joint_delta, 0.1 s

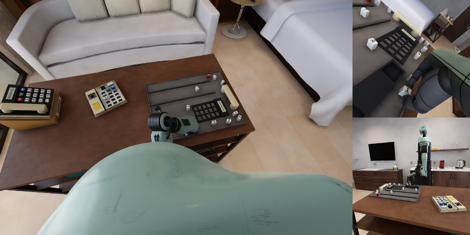R joints 11 -8 132 -41 -109 59, 381 -188 845, 0 -4 -100, 1 -100 4, 15, tips 19 33 149, 20 81 150, 8 52 89, -13 48 80. Torso joints 605. Base. Head -20 60. Camera 92 -23 1567, 46 -17 -87, -35 -94 0

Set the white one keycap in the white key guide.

R502492483506520516486t500510500i501489500m500500500r500500500
